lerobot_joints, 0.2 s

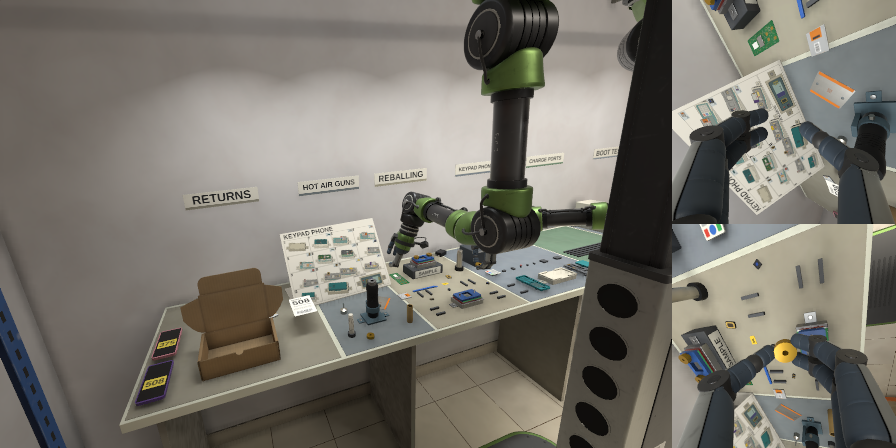R joints -39 -18 100 -48 -48 -109, 402 -65 917, 25 4 -97, -96 15 -24, 16, tips 0 -17 145, 12 16 146, -12 15 146. L joints -2 -10 104 -19 -92 -19, 488 253 971, 64 4 -77, -69 46 -56, 34, tips 0 26 146, 12 -25 147, -12 -25 147. Torso joints 830. Base. Camera -428 755 1411, 91 -30 -28, -32 -94 -7
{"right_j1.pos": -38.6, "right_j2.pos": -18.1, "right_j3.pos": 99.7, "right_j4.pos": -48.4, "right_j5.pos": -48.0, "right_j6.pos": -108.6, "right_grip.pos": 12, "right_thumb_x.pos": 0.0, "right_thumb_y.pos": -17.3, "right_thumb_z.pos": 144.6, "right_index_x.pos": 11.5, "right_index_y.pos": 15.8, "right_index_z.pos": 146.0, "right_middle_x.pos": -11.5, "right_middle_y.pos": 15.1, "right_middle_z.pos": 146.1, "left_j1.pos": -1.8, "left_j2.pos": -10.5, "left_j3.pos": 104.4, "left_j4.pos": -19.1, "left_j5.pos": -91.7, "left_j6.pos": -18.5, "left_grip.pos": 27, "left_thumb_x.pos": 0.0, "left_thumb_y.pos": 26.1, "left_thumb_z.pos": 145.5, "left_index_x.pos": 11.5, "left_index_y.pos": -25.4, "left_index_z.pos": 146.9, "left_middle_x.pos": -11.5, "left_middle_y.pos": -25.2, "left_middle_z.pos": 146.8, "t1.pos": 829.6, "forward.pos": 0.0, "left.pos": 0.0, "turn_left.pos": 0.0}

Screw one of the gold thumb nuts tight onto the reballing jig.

{"right_j1.pos": -38.5, "right_j2.pos": -14.6, "right_j3.pos": 96.0, "right_j4.pos": -35.7, "right_j5.pos": -47.6, "right_j6.pos": -124.5, "right_grip.pos": 0, "right_thumb_x.pos": 0.0, "right_thumb_y.pos": -8.9, "right_thumb_z.pos": 141.6, "right_index_x.pos": 11.5, "right_index_y.pos": 8.2, "right_index_z.pos": 143.3, "right_middle_x.pos": -11.5, "right_middle_y.pos": 5.6, "right_middle_z.pos": 142.5, "left_j1.pos": 4.2, "left_j2.pos": -10.1, "left_j3.pos": 105.5, "left_j4.pos": -13.5, "left_j5.pos": -94.1, "left_j6.pos": -13.5, "left_grip.pos": 27, "left_thumb_x.pos": 0.0, "left_thumb_y.pos": 25.8, "left_thumb_z.pos": 145.6, "left_index_x.pos": 11.5, "left_index_y.pos": -25.3, "left_index_z.pos": 146.9, "left_middle_x.pos": -11.5, "left_middle_y.pos": -25.3, "left_middle_z.pos": 146.9, "t1.pos": 829.6, "forward.pos": 0.0, "left.pos": 0.1, "turn_left.pos": 0.0}
